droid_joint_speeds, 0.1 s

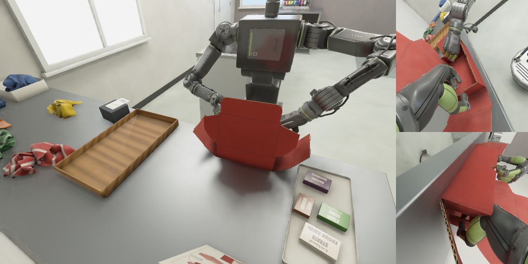R joints 31 31 -56 102 6 -36 -33, 561 -64 894, 87 -15 -48, 16 99 -2, 0, tips 16 36 106, 19 50 108, 6 45 61, -10 43 56, -22 41 51. L joints 94 46 -112 89 127 -46 -62, 496 157 942, 3 0 -100, -9 100 -1, 16, tips 18 -25 106, 17 -68 108, 6 -44 80, -10 -41 64, -22 -39 58. Torso joints 468. Base. Camera 1168 131 1450, -71 -36 -60, -41 91 -6

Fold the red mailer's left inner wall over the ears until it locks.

[0.00, 0.00, 0.00, 0.00, 0.00, 0.00, 0.00, 1.00, 0.000, 0.000, 0.000, 0.000, 0.000, 0.000, 0.000, 0.000, 0.000, 0.000, 0.000, 0.000, 0.000, 0.000, 0.000, 0.06, 0.53, 0.20, 0.27, 0.02, -0.03, -0.20, 0.80, -0.001, 0.010, 0.000, 0.000, 0.000, 0.000, 0.000, 0.000, 0.000, 0.000, 0.000, 0.000, 0.000, 0.000, 0.000, 0.000, 0.000, 0.000, 0.00]
